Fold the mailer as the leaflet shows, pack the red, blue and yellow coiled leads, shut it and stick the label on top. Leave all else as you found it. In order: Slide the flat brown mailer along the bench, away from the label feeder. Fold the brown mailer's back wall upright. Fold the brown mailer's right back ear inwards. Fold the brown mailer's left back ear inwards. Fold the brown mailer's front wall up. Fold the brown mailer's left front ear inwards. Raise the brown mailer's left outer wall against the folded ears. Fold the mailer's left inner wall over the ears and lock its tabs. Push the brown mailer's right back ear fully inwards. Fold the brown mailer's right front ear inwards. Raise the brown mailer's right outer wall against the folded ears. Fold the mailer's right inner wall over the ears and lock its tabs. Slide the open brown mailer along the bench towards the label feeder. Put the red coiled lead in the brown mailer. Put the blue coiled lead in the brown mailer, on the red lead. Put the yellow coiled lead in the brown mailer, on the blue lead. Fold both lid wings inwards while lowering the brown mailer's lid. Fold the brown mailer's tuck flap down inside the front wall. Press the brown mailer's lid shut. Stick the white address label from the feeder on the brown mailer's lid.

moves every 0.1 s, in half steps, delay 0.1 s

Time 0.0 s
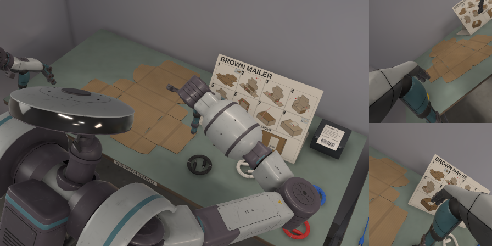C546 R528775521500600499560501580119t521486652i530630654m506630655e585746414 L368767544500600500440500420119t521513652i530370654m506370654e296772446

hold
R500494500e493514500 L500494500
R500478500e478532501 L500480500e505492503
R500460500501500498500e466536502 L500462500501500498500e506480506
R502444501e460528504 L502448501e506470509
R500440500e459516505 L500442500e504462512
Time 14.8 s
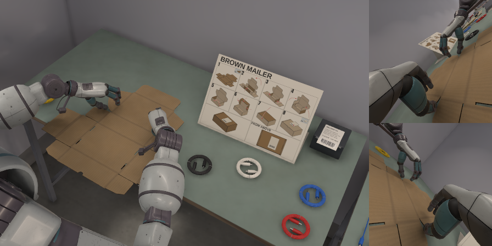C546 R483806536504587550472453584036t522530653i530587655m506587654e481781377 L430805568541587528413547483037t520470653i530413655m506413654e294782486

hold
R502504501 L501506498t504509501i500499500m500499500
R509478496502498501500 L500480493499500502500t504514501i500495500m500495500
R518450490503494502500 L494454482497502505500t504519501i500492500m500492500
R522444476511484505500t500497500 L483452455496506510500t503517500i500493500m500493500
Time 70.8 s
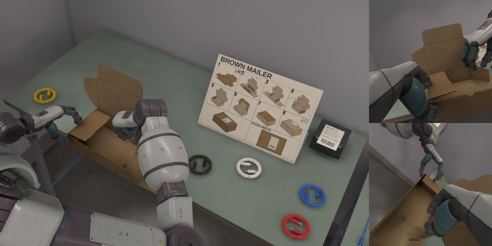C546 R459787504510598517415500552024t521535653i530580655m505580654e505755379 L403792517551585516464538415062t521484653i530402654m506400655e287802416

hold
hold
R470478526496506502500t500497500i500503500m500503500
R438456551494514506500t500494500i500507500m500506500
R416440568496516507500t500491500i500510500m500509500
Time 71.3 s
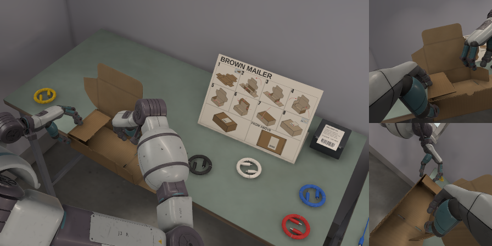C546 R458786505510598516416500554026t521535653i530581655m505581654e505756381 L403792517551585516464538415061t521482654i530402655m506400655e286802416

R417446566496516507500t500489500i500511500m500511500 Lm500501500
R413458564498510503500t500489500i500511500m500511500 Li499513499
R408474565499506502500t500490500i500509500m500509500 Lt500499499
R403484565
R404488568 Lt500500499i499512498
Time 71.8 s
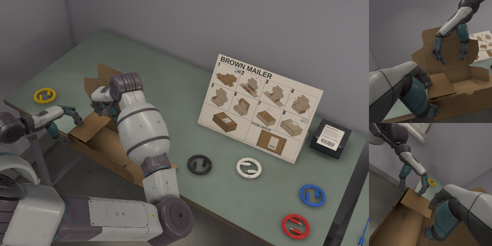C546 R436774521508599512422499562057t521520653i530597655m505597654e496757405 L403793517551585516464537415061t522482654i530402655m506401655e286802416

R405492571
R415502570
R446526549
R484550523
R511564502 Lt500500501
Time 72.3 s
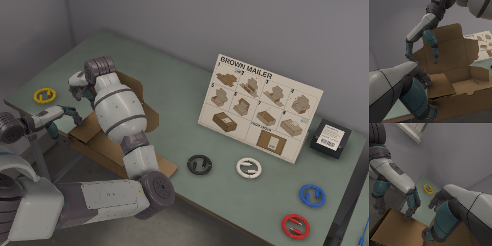C546 R416773536508599511422499562062t521517653i530599655m505599654e483758425 L403793517551585516464537415061t522483653i530402655m506401655e287802416

R519562495 L499514497495500504500i498511499
R517556496
R514558497
R507566500
R502580501 L501514498
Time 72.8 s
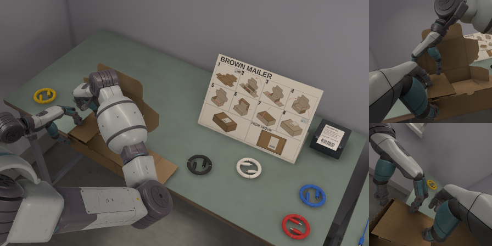C546 R418788537507599512422498562062t521517653i530599655m505599654e482763419 L403793517550585515464537415062t522484654i530402655m505401655e286802416

R495586504 Li499510499
R495586504
R495556504 Lm501500500
R497524501t501501500 Li499505499
Li499503499m502501499
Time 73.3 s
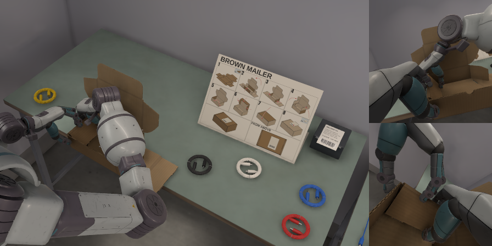C546 R417807538508599511422499562063t521516653i530599655m505599654e478770416 L403793517550585515463536414060t522483654i530407654m505400655e287802416

R500502500 Li499501499
Li498500500
Ri500496500m500497500 Li498500500
Ri500495500m500495500 Li498499500m502502500
Ri500495500 Li498498500
Rt500501500i500495500m500495500 Li498497500
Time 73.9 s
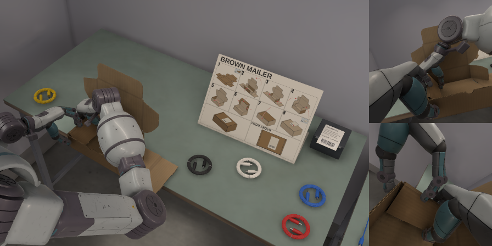C546 R417807538508599512422499562060t521516653i530596655m505596654e478770415 L403794516550586514463536414060t522483654i530406654m505399654e287802416

Ri500495500m500495500 Li498496501
Ri500495500m500495500 Li498495501
Ri500495500m500495500 Li498494501m502503501
Ri500495500m500495500 Li498494500m502504500
Ri500495500m500495500 Li498494500m502504500
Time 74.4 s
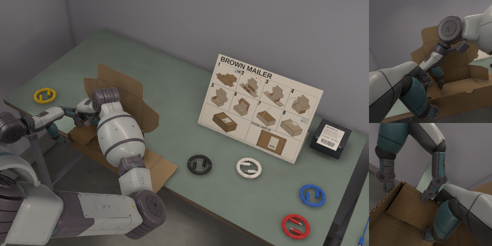C546 R417807538508599512422498562052t521516653i530588655m505589654e478770415 L403794516550586514463536414061t522483654i530404655m505399654e287802416

Ri500495500m500495500 Li497494500m502505500
Ri500495500m500495500 Li497494500
Ri500495500m500495500 Li497493500
Ri500495500m500495500 Lm502505500
Ri500495500m500501500 Li497493500
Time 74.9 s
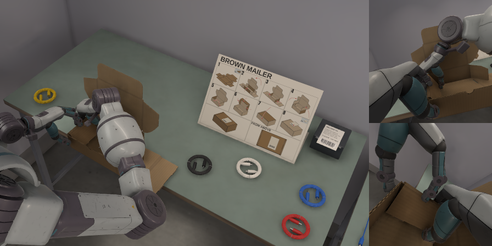C546 R417807538508599512422498562045t521516653i530580655m505581655e478770415 L403794516550586515463536414062t522483654i530403654m506399655e287802416

Ri500495500 Lm502506499
Rt501511499i500496499m500496499 Li497493500
Rt502526496i499487495m501491497
Rt503538491i499479491m501487495
Rt503533491i499476490m501487495 Lm502507499
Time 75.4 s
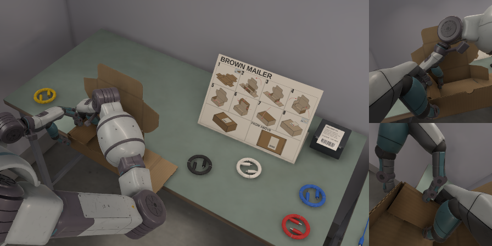C546 R417807538508599512422498562032t522525653i530575654m506579654e478770415 L403794516550586515463536414063t522483654i530401655m506400655e287802416

R499498502t502529492i500475490m500486496
R497498501t502528492i500475490m500486496
R497498501t502529491i499474489m501486495
R497498501t501529490i499474489m501486495
Ri501476490 Li497496500
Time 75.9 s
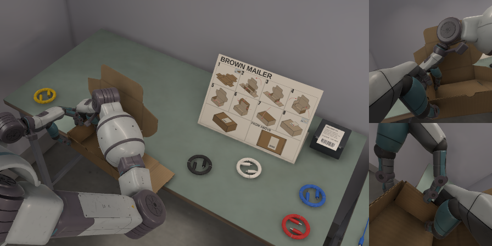C546 R417808538508599512422499563006t522540651i527566652m506567652e478770416 L403793516550585515463536414063t522483654i530399654m506400655e287802417

R497498501t501526491i499476490m500490497
R497498501 Lt500500499
R497498501t500528489m501491496 Li497497500m502507498
R497500501
R497500501 L497504501495500497500i497498500
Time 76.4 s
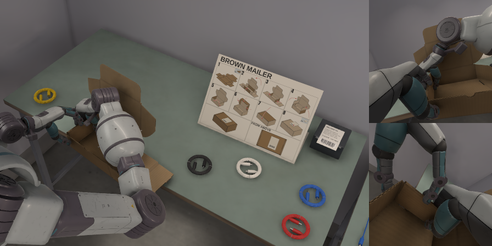C546 R416807538507599512422498563003t523539652i529562653m506563653e478770416 L403794516550586515463536414064t522484653i530399655m506400655e286802417

R496500502 L493500503491500492500
L492492505
L493484503501498503500
R500500500 L497480501505498508500i497498500
L500488500503498507500i498499500m501502499
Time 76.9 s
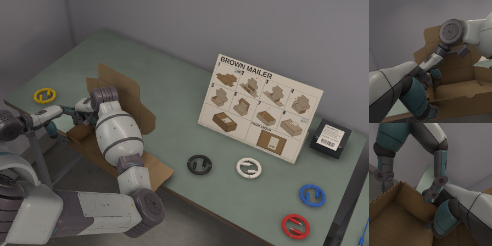C546 R415807539507599512422498562003t522539651i529562653m507564653e477770417 L402792517552585512464535413062t522484653i529399655m506404654e285802418

Li501502500m499496501
L500502500t500500501i502503500m499495502
Lt500499501m499496501
Li501501500
Lm499499500
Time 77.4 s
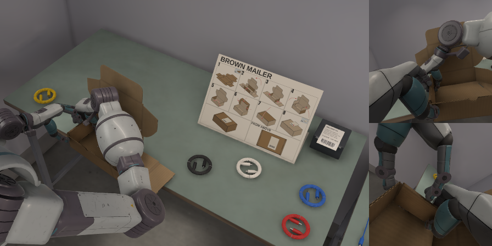C546 R415807539507599512422498562003t522539652i529562653m507564653e477770416 L402791517549586514464535414063t522484654i529401655m507402654e287802419

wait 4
Rt500529489i500478488 L498500499t499499499
R498498499
L498500499
hold
hold
L500500500t500500501
R500502500t498524492i500483492m499494497 L499502502500506500500
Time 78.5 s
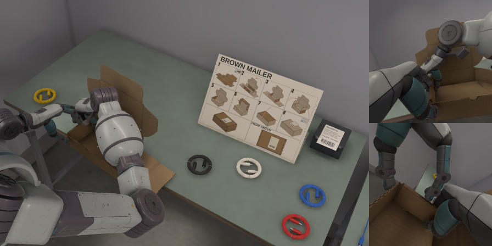C546 R415807539507599512422498563003t522539652i529561653m507563653e477770416 L401791517549586514464535414062t521483653i529401655m506401654e287802418

R500504500t497517495i500488495m499496499 L496506502500514500500
Rt496510497i501491496m500499499 L495510504500516500500
R499506502t497506498i502493497m501500500 L496514502500510500500
Rt496504499i501496498 L502516501
Rt497503499i500498499m500501500 L504518498
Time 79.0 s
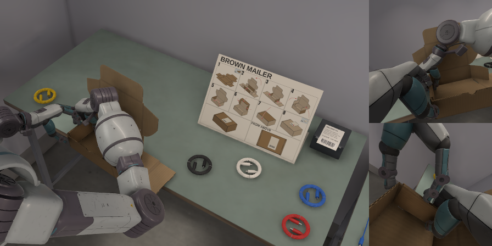C546 R415807539508599512422498563005t521537652i530561653m506564653e477770416 L401792517550586510456535417062t521483654i529400655m506401654e280800424

Rt498503500i500499500m499501501 L506524499
R502504501t500504500i500496500m499498501 L506530501
Rt500503500m500497500 L508534502i500503500
Rt501504499i499494498m500496499 L510540504
Ri499495498 L511542505i500504501
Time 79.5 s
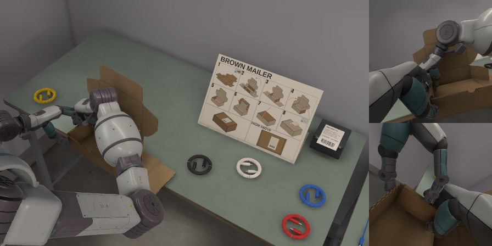C546 R415807538508599512422498562006t519536653i530562654m506564654e477770416 L401793517552584512458538418063t521483654i530398654m506401654e279799421

Ri500497499 Li499505501
Li499506501
Rt502504500i500496499
Li499507501
Li498507501
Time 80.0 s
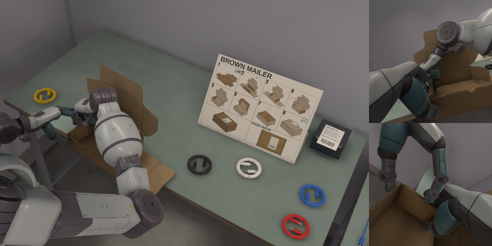C546 R415808538508599512422498562006t519536653i530562655m505563654e477770416 L401794517554583515459541419063t521483654i531398654m506401654e279799419

hold
Li498508501
Rt503507499i499493498m501497499 L511536505
Rt504518495i499486494m501493497 L510522504486502508500i498508501
Rt506531489i498478489m501489494 L505506503483502504500i498509501
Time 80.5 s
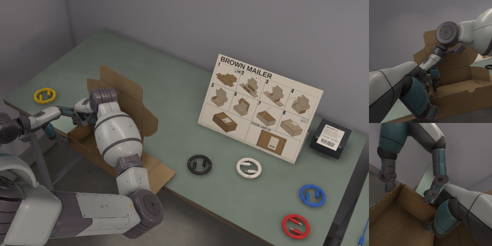C546 R415807538508599512422498562005t519537653i530561654m506563654e477770416 L401793517554583515459541419063t521483654i530399655m506401654e279799419

Rt506536486i498475487m501487493 L502490504483500501500
Rt506538485i497474487m501486493 L499478502484500499500i499509500
L500480500i500507499
L500488500i501498499
R498502503500494500500t507538485 L501498498497490501500i501494499
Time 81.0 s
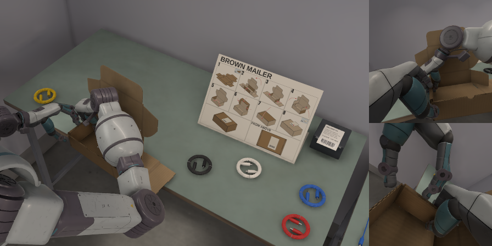C546 R415808539507599512422498562003t519537653i530560654m503561654e477770416 L401790517555583507459535415058t521483654i528408655m506401654e280800423

R492500505500490500500 L499500497500480500500i501494500
R490500505500486500500 L500502496500482500500
R491498504500486500500 Li500498500
hold
R496502502 L499502502
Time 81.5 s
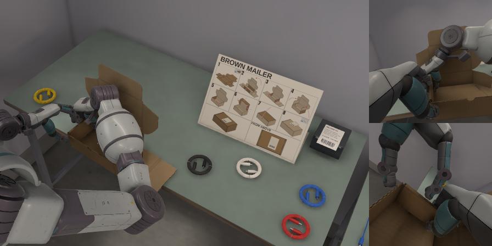C546 R414807540506599513417498555003t519537653i530560654m503561654e477769419 L401789516554583512468534412062t521483654i530401655m506401654e286802416

hold
hold
hold
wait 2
R500502500
hold
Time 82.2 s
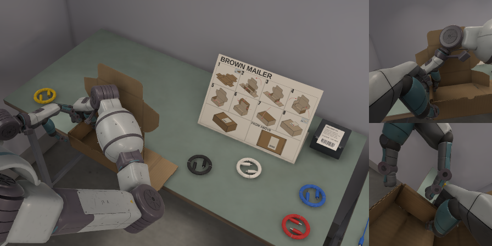C546 R413807540506599513416498555003t519537653i530559654m503561654e476768419 L401790517554583512468534412062t521483654i530401655m506401654e287802416

hold
Rt504520494i499487494m502493496 Lt500497499i500503500m500503500
R500502500t500499500i500501500m500499500 Lt501492499i500505500m500502500
Rm500501500 Lt500499500i500501500m500501500
Lt500497500i500502500m500502500
Rt500500499i500501500m500501499 Lt500502500i501500500m500501500
Rm500501499
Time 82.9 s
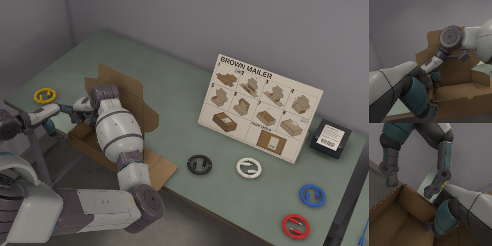C546 R413807540506599513416498555007t519534653i530562654m503562654e476768419 L401790517554583512468534412054t521479653i530404655m506404654e287802416

Rt501497500i500505501m499505500
Rt502495500i500513501m500512500
Rt503492500i500520501m501516500 Li499500500
Rt502495500m501514500
Rt501499501i500508500m502508501
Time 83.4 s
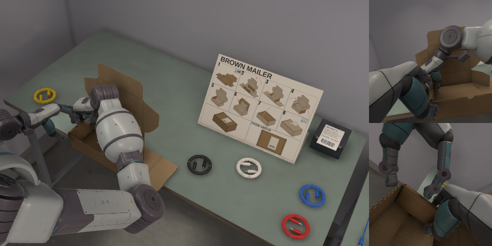C546 R413807540506599513416498555029t521528653i530578655m503577654e476769419 L401790517554583512468534412056t521480653i530404655m506404654e287802416

Rt500502500i500501499
Rt500504500m502501500
Rt500504500
Rt500503500
Rt500503500
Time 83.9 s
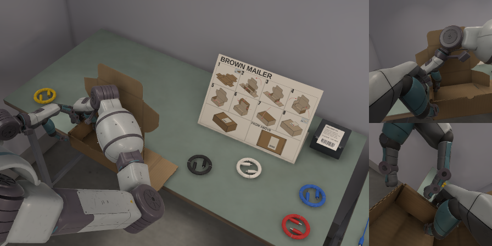C546 R413807540506599513416498555030t522531653i530581654m506582654e476769419 L401790517554583512468534412056t521480653i529404655m506404654e287802416

R498476499t500503500 L494496501501506503500
R498432496 L485486505501518506500
R496394495 L471474508502528508500
R494382494 L459466505503530511500
R512404481498502499500 L454462502503530511500
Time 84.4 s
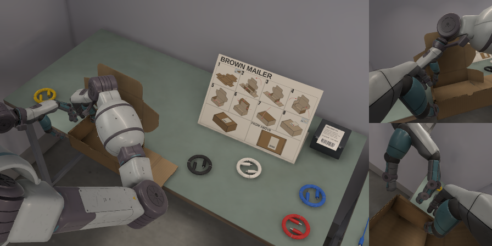C546 R413793539506599513416498555027t522534653i530581654m506582654e479765421 L397786517552585506455533417056t521480653i529404655m506404654e278799425

R543438456498506499500 L456458499504530512500
R570472433499510502500 L465468500503524511500
R583488422499514502500 L482482498500514507500
R584492420500516507500
R579498424499518516500
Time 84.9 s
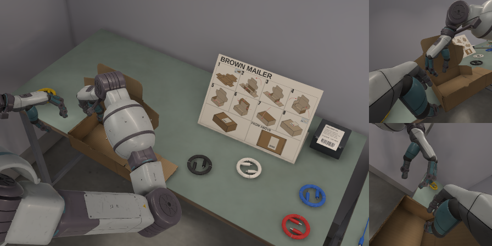C546 R426781526507599512421498561027t522534653i530581654m506582654e489761412 L389779517545589499438531428056t521480653i529404655m506404654e260788444

R573500427500520526500 L508500502503508502500
R571502431502522532500e534508376 L524500507506520509500
R571502431502522534500 L538500511509532512500
R571506431502522534500 L543500515509536515500
R573506435502522534500 L542498512510536514500
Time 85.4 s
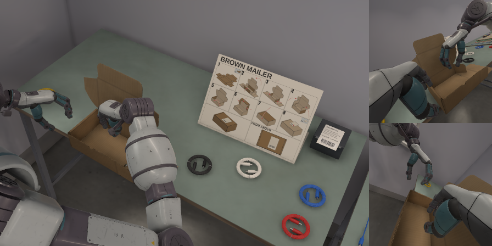C546 R441780510489598514434482573027t522534653i530581654m506582654e499763382 L393779518541591498429530437056t521480653i529404655m506404654e260785454

R578506438505522534500 L540496511510536514500
R589508447508522533500 L540498511510536514500
R606514457509524531500 L542498512509538515500
R616518468513524529500 L543500510509538515500
R621518471514524530500 L542498512509536512500
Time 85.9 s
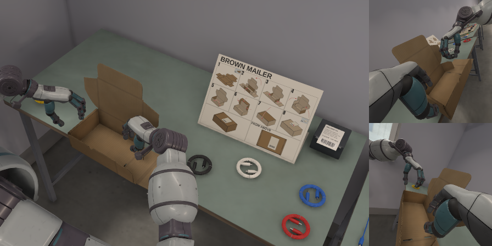C546 R464782495464590525459460582027t522534653i530581654m506582654e500762353 L403779521526596495408523469056t521480653i529404655m506404654e266777478

R606536481511520523500 L540502508510536511500
R583564495508512514500 L537504504511536509500
R553588521 L538508503514538508500
R529594548 L537510504514538508500
R512570552498502499500 L536510506512536507500
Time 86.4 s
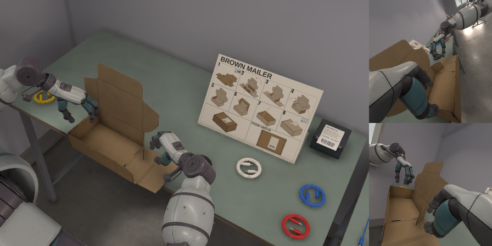C546 R484795494455581536475449583027t522534653i530581654m506582654e493768345 L413781522516599499401516502056t521480653i529404655m506404654e277772493

R503538533 L536510503512536507500
L535508500513538506500
R498500499 L534506498515538507500
L533510499514536508500
L537510501512536507500
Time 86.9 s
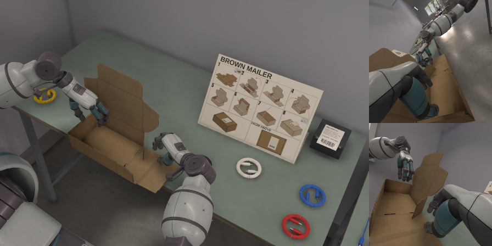C546 R486802500455582536475450583027t522534653i530581654m506582654e491773352 L421783523511599506405509531056t521480653i529404655m506404654e290768502

L528532503510530506500
L515570502
L503600499502504501500
R498498499 L498600499e493536463
L500584500501500498500
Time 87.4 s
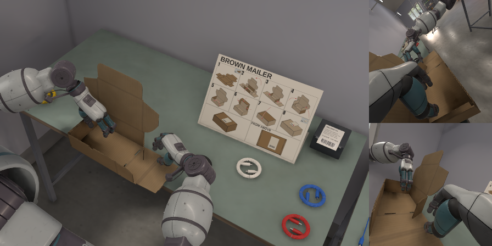C546 R486802500455582536475450583027t522534653i530581654m506582654e491773352 L426796524508599511413502550056t521480653i529404655m506404654e297768504

L501566498
L500542500
L498520499
hold
Li501499500
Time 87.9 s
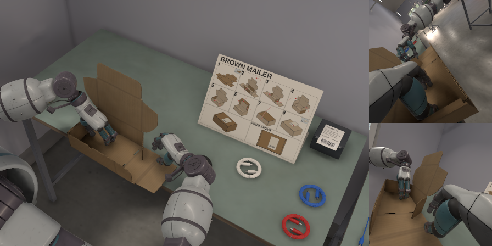C546 R485802500456582536475450583027t522534653i530581654m506582654e491772352 L426807523509599511413503550056t521481653i529405654m506404654e297773499

hold
Li502499500
Lt501499501i502499501
R502498504
R504498505
Lt501500500
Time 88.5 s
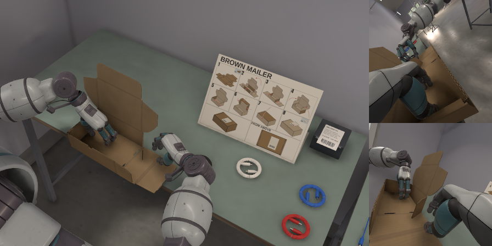C546 R485802500456582536475450583027t522534653i530581654m506582654e491773352 L426807523509599512413502549056t521480653i530404655m506404654e297773499

R502500504
Li502498500
hold
R498500503t500501500i500499500m500499500
R478502510t500504500i500496500m500496500 Li501499501
R453504516t500504500i500496500
R432506507t500504500i500496500m500496500 Lt502500501
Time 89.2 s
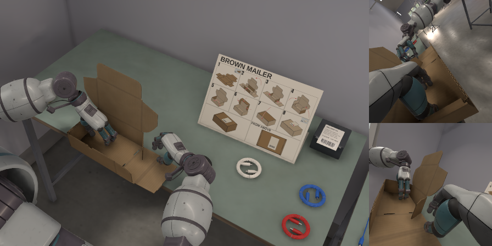C546 R484801501456582536475450583024t522535653i530580654m506581654e490773353 L426807523509599511413502549056t521480653i530404654m506404654e297773499

R428504495i500499500m500499500
R425502496t501513497i500492498m500496499e489506479 Li500499500
R425500508t502524492i499484495m500492497e490508494 Lt502500500
R428500526t502526490i499483494m500491497e489512514
R433502541t499490503i500507503m500502502e487518529 L499520502
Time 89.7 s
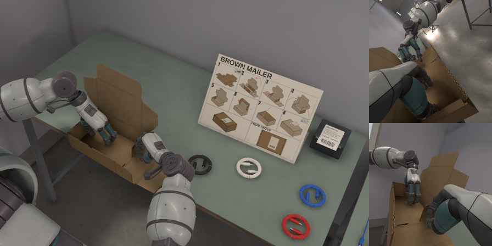C546 R466802501456582536475450583000t523550650i530569652m506574653e487775350 L426807523509599512413502549056t521480654i530404655m506404654e297773499

R446502549
R460504550m500508504
R481500538i500503500m500506502
R495502516
R525500478
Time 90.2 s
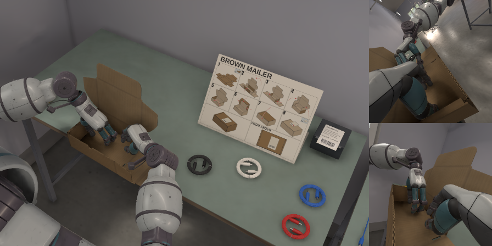C546 R454802511455582536475450583014t522541653i530575655m506576655e484779359 L426807523509599511413502550056t521480653i530404654m506404654e297773499

R550500446m500501500
R577500437m500500499
R585504442m500499499
R571510445m500498499
R542516439 Li500499501
